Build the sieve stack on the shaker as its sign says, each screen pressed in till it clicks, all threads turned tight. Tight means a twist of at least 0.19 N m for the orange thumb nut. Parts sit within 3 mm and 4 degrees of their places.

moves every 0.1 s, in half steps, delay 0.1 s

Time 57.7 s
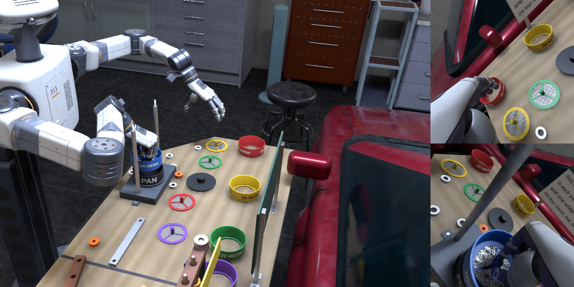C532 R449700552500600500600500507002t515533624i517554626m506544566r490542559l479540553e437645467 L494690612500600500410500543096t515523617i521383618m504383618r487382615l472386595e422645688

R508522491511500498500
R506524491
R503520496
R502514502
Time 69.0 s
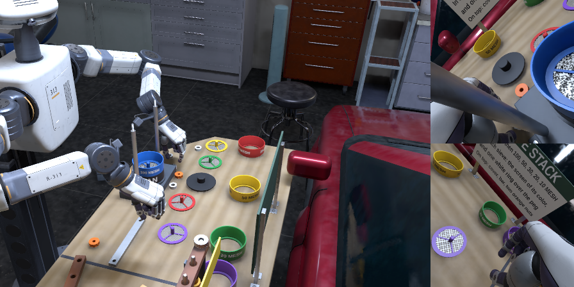C532 R463688466500600500600500505011t515528625i515566625m506543574r490540566l479539560e368641420 L469716578500600500411500545022t515479624i515428625m506456574r490459566l478461559e436664672

L498502498e503498496
R501500496 Le502496498
hold
hold
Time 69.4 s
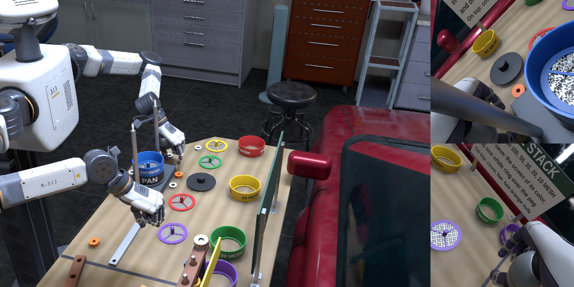C532 R463689461500600500600500507011t515528625i515566625m506543574r490540566l479539560e366640420 L468717577500600500410500544022t515479624i515428625m506456574r490459566l478461559e437664671

L500510500
L500522500
L500530500
L500530500
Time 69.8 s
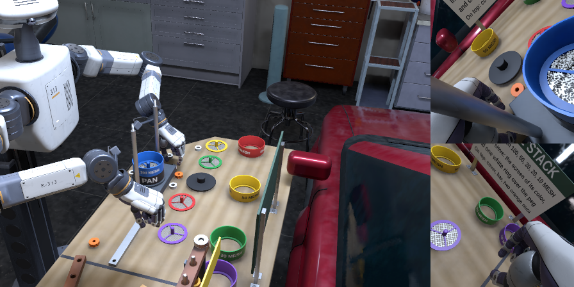C532 R463689461500600500600500507011t515528625i515566625m506543574r490540566l479539560e366640420 L468719577500600500410500544022t515479624i515428625m506456574r490459566l478461559e437665671

L500522500
L500514500
hold
Li500499500
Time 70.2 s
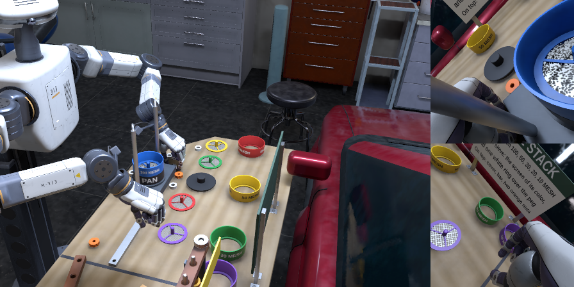C532 R464689461500600500600500507011t515528625i515566625m506543574r490540566l479539560e366640420 L468724577500600500410500544022t515479624i515429625m506456574r490459566l478461559e436667671

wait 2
R500500500 Lt500495500i500504500
hold
L500504500i500505500
Lt500496500i500505500
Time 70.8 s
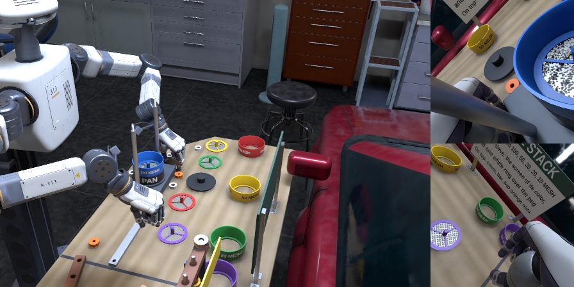C532 R463689461500600500600500507011t515528625i515566625m506543574r490540566l479539560e366640420 L468724577501600500410500544019t515477624i515429625m506456574r490459566l478461559e436667671

Lt500496500i500506500
Lt500496500i501506500
Lt500496500i501507500
Lt500496500i501508499
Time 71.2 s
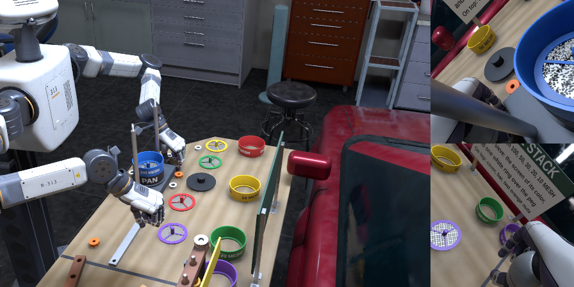C532 R463689461500600500600500507011t515528625i515566625m506543574r490540566l479539560e366640420 L469724577501600500410501544013t515472624i515432626m506456574r490459566l478461559e436667671

Lt500501500i501506499
Lt500497499i501507498r500500499
Lt501492498i502511497m500500497r500500497l500500498
Lt501487496i502513496l501500497
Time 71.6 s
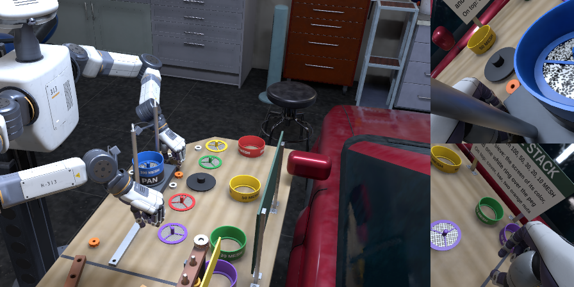C532 R463689461500600500600500507011t515528625i515566625m506543574r490540566l479539560e366640420 L469724577501600500410501544011t515472624i515435626m506456574r490459566l478461559e436667671

Lm500500497r500500497
Lt501488497m500500497r500500497l501499498
Lt501489497m500500497r500500497l501500498
Lm500500497r500500497l500500498
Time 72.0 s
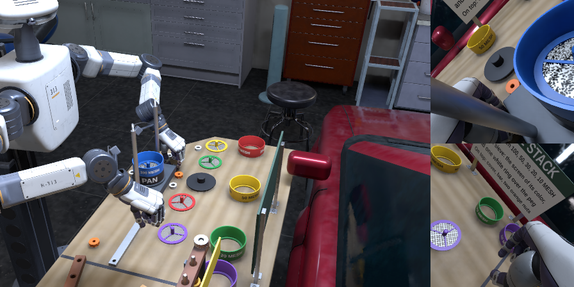C532 R463689461500600500600500507011t515528625i515566625m506543574r490540566l479539560e366640420 L468724577501600500410501544010t515470624i515436625m506456570r490460562l479460556e436667671

hold
Lm500500497r500499497l500500498
L498494502500500502500
L498478502500502502500m500500497r500499497l500499498
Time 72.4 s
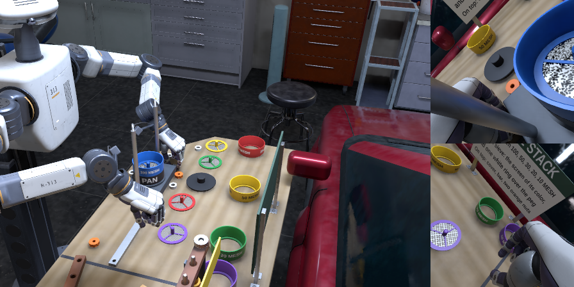C532 R463689461500600500600500507011t515528625i515566625m506543574r490540566l479539560e366640420 L468724577501600500410501544010t515470624i515436625m507456566r490459559l479460554e436667671

L502452500500508500500
L504430501500518500500m500499498r499499498l500499498
L507412504500524500500e502442519
L514402503500526500500e505432515
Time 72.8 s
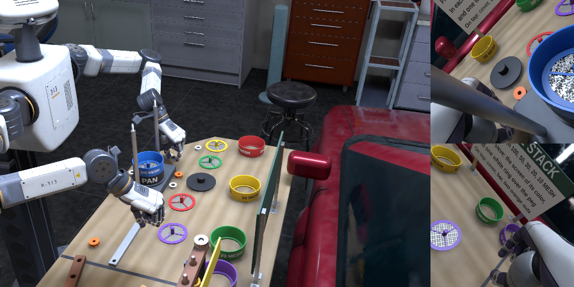C532 R463689461500600500600500507011t515528625i515566625m506543574r490540566l479539560e366640420 L469712577500600500414500552010t515470624i515436625m507456564r490458556l478459551e436662673

L521394496500524500500e509442506
L528398483500520502500e521450488
L528408461500516502500
L523418435500510500500
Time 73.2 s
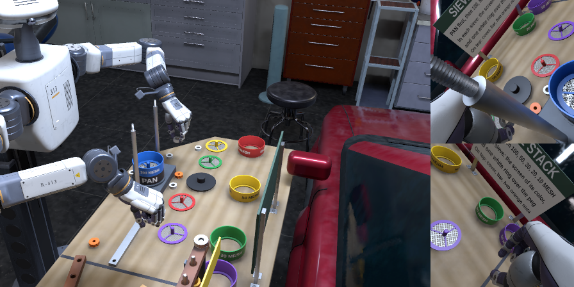C532 R463689461500600500600500507011t515528625i515566625m506543574r490540566l479539560e366640420 L474690575500600500424500565010t515470624i515436625m507455563r490458556l478459551e438650674

L508438416
L493458403
L468484406500494500500
L443508417500490500500
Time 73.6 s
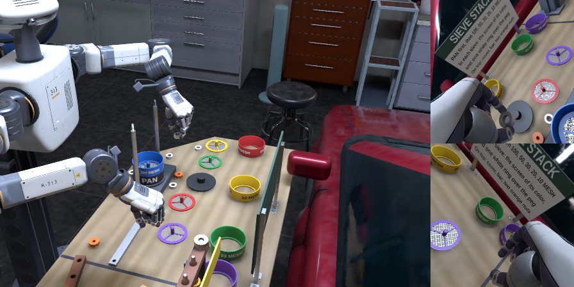C532 R463689461500600500600500507011t515528625i515566625m506543574r490540566l479539560e366641420 L474679557500600500426500567010t515470624i515436625m507455563r490458556l478459551e450644659

L423530444500484500500e528510430
L414550479500480500500e515518454
L421558507500478500500t502488497i501511497m500500499r500499500l500499500
L437558522500476500500
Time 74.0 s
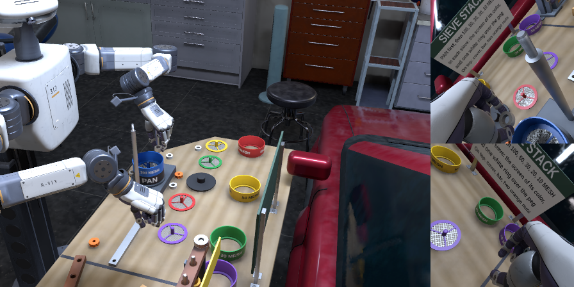C532 R463689461500600500600500507011t515528625i515566625m506543574r490540566l479539560e366640420 L457686548500600500418500557010t515470624i515436625m507455563r490458556l478459551e457646644

L457550522500478500500
L475544515500482500500
L488530508500488500500
L495514503
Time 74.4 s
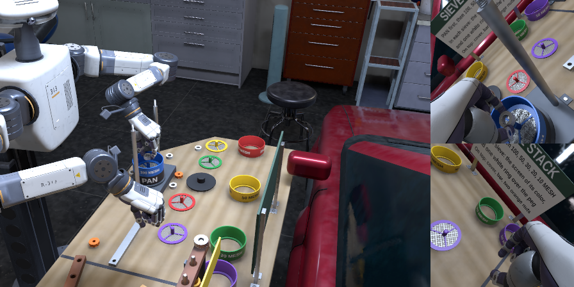C532 R463689461500600500600500507011t515528625i515566625m506543574r490540566l479539560e366640420 L449696552500600500410500544010t516470624i515436625m507455562r490457556l478458551e457653641

hold
hold
L502506502
L501514504498500498500
L501520504
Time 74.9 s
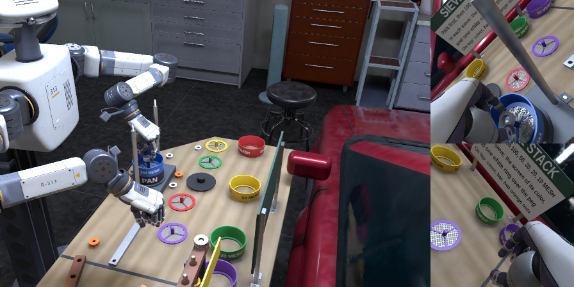C532 R463689461500600500600500507011t515528625i515566625m506543574r490540566l479539560e366640420 L449697552500600500410500544010t516470624i515436625m507455562r490457556l478458551e456655641

L500524502
L500526500
L500528500e498508502
L500522498
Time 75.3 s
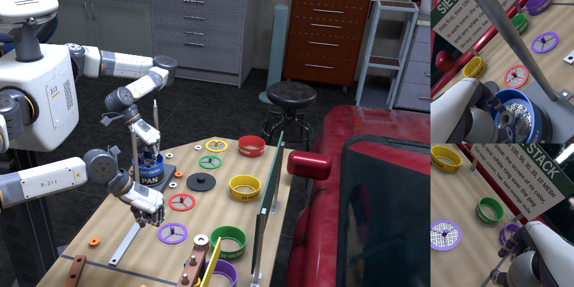C532 R463689461500600500600500507011t515528625i515566625m506543574r490540566l479539560e366640420 L449702552501600499410502543010t516470624i515436625m507455562r490457556l478458551e455658642

L500514498
hold
hold
L500498500t500492498i501509498
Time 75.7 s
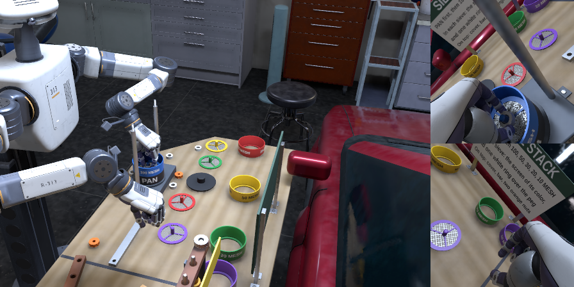C532 R463689461500600500600500507011t515528625i515566625m506543574r490540566l479539560e366640420 L449706552501600499410502543010t516470624i515435625m507455562r490457556l478458551e455659642

L500496500t500497499i500503499
L500496500t500501500i500499500
Lt500503500i500497500
L500498500t500505500i500495500
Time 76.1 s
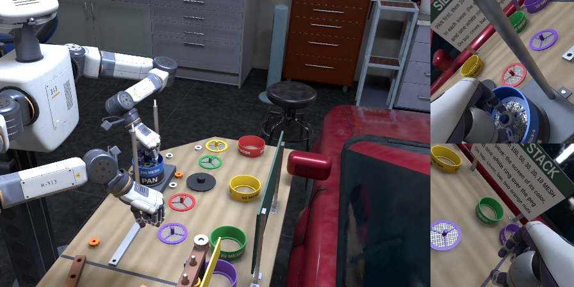C532 R463689461500600500600500507011t515528625i515566625m506543574r490540566l479539560e366640420 L449705552501600499410501543012t516472624i515434626m507455562r490457556l478458551e455659642

L500494500t500507500i500494500m500501505r500500503l501502502
L500480500t500505500m500501506r500501504l500501503
L502464498i500498500m500499507r500502507l500501504
L511448494500498500500m500500506r500501504l500501503
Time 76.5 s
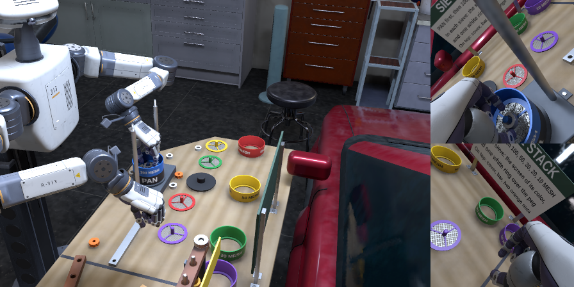C532 R463689461500600500600500507011t515528625i515566625m506543574r490540566l479539560e366640420 L449702552501600499410502543021t515478624i515428626m507456567r490458559l478459553e455658642

L527438487500496500500m500500505r500499503l501502504
L556438483500492500500m499500502r500500502l501501504
L583440484500490500500m499500502r500500502l501501503e507454493
L596448499500488500500
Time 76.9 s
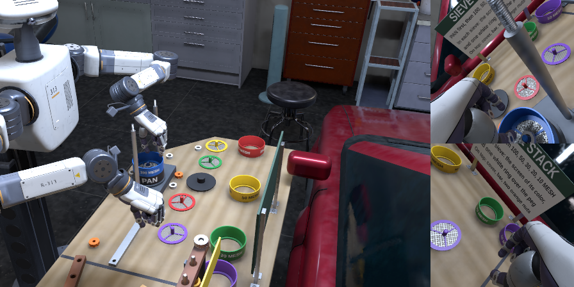C532 R463689461500600500600500507011t515528625i515566625m506543574r490540566l479539560e366640420 L458690549501600499408502540022t515478624i515428626m506456572r490459564l478461558e457651640

L596456519500488500500r500501501
L591474544500490500500m500500501r500501501
L583490565500492500500
L571508583500492500500r500500501
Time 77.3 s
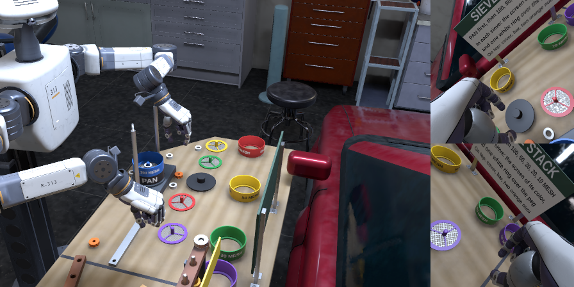C532 R463689461500600500600500507011t515528625i515566625m506543574r490540566l479539560e366640420 L478682555501600500405501532022t515478624i515427626m506456574r490460565l479462559e456645645

L561522592500494500500r500500501e460508580
L551532594500494500500e456508579
L543538594e453510572
L539544593500496500500e450518570
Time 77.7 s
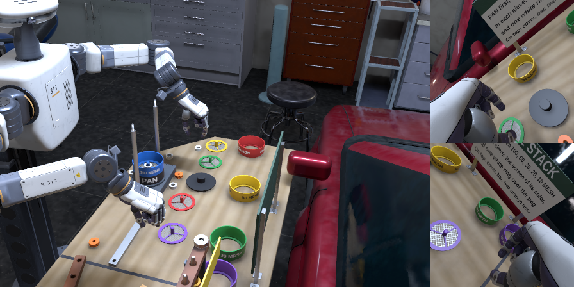C532 R463689461500600500600500507011t515528625i515566625m506543574r490540566l479539560e366640420 L490687574500600500404500528022t515478624i515427626m506456574r490460566l479462559e449646661

L537546593e449514561
L537554593500498500500e450510555
L535554590
L536556589
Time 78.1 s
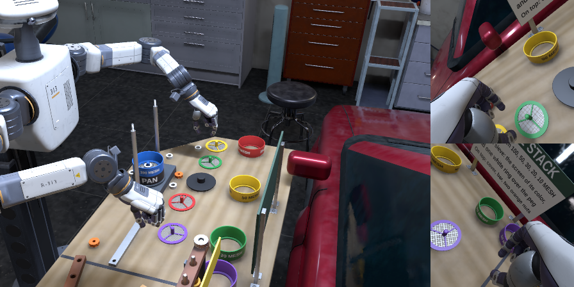C532 R463689461500600500600500507011t515528625i515566625m506543574r490540566l479539560e366640420 L499698594500600500404500526022t515478624i515427626m506456574r490460566l479462559e438649674

L536558585
L532554574
L529548561502502500500
L522536543
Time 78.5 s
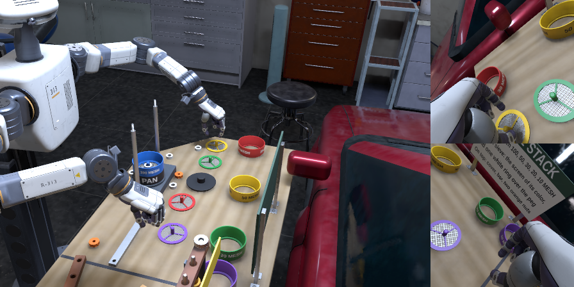C532 R463689461500600500600500507011t515528625i515566625m506543574r490540566l479539560e366640420 L506709611500600500404500527022t515478624i515427626m506456574r490460566l479462559e430652681

L517526528
L509514514
hold
hold
